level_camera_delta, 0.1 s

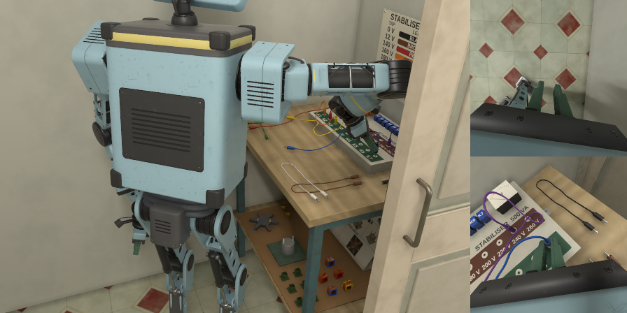R 479 785 1353, 60 79 -12, -20 -1 -98, 10. L -409 1208 1303, -25 97 -7, -14 4 99, 20. Base. Camera 1682, -1 52 86, 100 2 0

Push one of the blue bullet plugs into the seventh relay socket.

R499505500500500500490
